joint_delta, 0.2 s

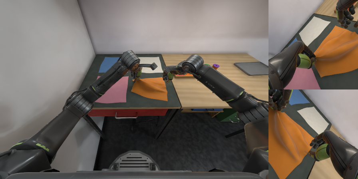R joints 59 48 -53 102 -128 73 -149, 560 -215 894, 3 1 -100, 97 24 3, 15, tips 14 32 124, 22 63 126, 4 62 126, -13 59 121, -27 60 109. L joints 60 6 -50 89 27 -92 40, 559 -27 909, 1 0 -100, -97 24 -1, 0, tips 16 -46 121, 16 -60 126, 4 -54 123, -12 -51 122, -27 -53 110. Torso joints 357. Base. Head 0 49. Camera 101 -2 1323, 66 0 -75, 0 -100 0

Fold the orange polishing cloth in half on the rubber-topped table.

R491497496503486490508512t500492500i499506499m500507499r500510501l500508500 Lt503478488i503522491m500505498r500500500l500500500
